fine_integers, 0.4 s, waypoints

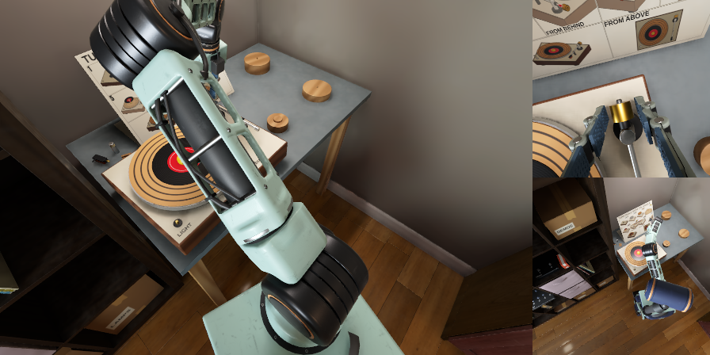R 680 -74 952, 25 9 -96, 38 -93 1, 43. Base. Head -29 53. Camera -16 99 1441, 52 -29 -80, -49 -87 0
68031,-7415,95167,-30116,-5894,-4128,4294,0,0,0,-5118,9292

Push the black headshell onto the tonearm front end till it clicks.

67862,-7456,98382,-30110,-5901,-4124,4351,-1,-2,-1,-5118,9292
